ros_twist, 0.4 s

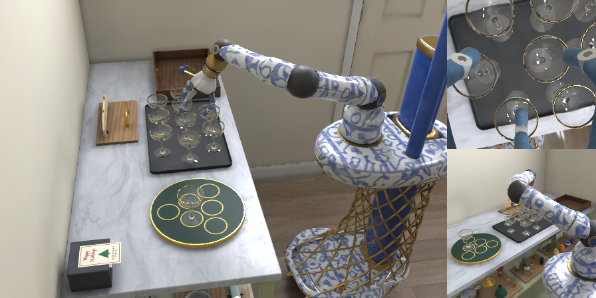R 628 -227 187, 43 -16 -89, -70 -68 -21, 97, tips 0 -57 147, 49 28 146, -49 28 146. Camera 924 1262 1135, -22 -77 -60, -96 26 1

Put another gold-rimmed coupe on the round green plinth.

twist: {linear: {x: -0.025, y: -0.239, z: -0.020}, angular: {x: 0.00, y: -0.05, z: -0.40}}
gripper: {position: 0.097}
thumb: {thumb_x: 0.000, thumb_y: 0.000, thumb_z: 0.000}
index: {index_x: 0.000, index_y: 0.000, index_z: 0.000}
middle: {middle_x: 0.000, middle_y: 0.000, middle_z: 0.000}
